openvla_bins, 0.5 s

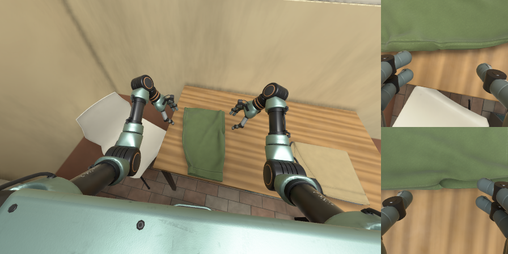R 232 -37 737, -46 41 79, 11 -85 51, 74, tips 0 -46 146, 12 45 147, -12 45 147. L -94 -64 755, 47 49 73, -9 85 -52, 74, tips 0 47 146, 12 -45 147, -12 -45 147. Base. Camera 740, 0 -56 -83

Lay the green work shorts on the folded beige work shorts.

128 128 128 128 128 128 151 128 128 128 128 128 128 128 128 128 128 128 128 128 128 128 152 128 128 128 128 128 128 128 128 128 127 162 112
